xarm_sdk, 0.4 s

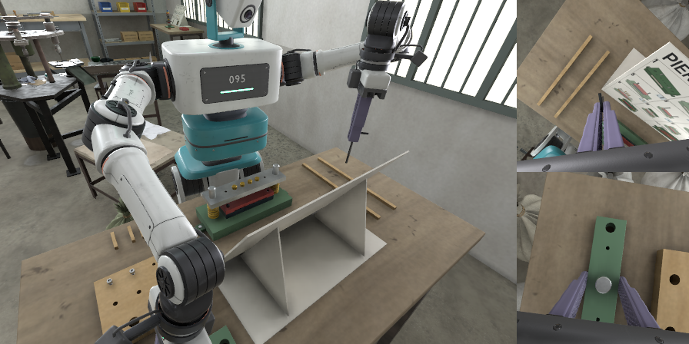R 649 -329 17, 3 -26 -97, -99 -13 0, 56. L 411 212 239, 0 -1 -100, 83 -56 1, 4. Base. Camera 836 -284 539, -72 38 -58, 44 90 4
right.set_servo_cartesian([649.5, -328.6, 17.5, 179.9, -15.0, -82.5])
right.set_gripper_position(370)
left.set_servo_cartesian([410.6, 212.3, 238.6, 179.6, 0.2, 55.9])
left.set_gripper_position(28)
base.move(0.0, 0.0, 0.0)

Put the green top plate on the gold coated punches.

right.set_servo_cartesian([646.1, -329.8, 45.5, 179.9, -15.0, -82.4])
right.set_gripper_position(304)
left.set_servo_cartesian([410.6, 212.2, 238.7, 179.6, 0.2, 55.9])
left.set_gripper_position(0)
base.move(0.1, 0.0, 0.0)
